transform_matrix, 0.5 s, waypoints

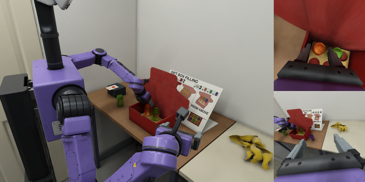R 361 -458 1191, 78 52 -35, 55 -83 1, 94. L 569 102 961, 52 18 -84, 33 -94 0, 58. Base. Camera 10 -817 1565, 42 80 -43, 89 -46 1
right matrix: 0.281 0.554 0.783 0.361 0.201 -0.832 0.517 -0.458 0.938 0.012 -0.345 1.191; gripper: 0.094
left matrix: 0.790 0.329 0.518 0.569 0.276 -0.944 0.180 0.102 0.548 0.001 -0.836 0.961; gripper: 0.058
base: 0.000 0.000 0.000

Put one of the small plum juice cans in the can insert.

right matrix: 0.265 0.542 0.797 0.360 0.169 -0.840 0.515 -0.462 0.950 -0.002 -0.314 1.198
left matrix: 0.790 0.331 0.517 0.518 0.276 -0.944 0.182 0.162 0.548 -0.001 -0.836 1.046
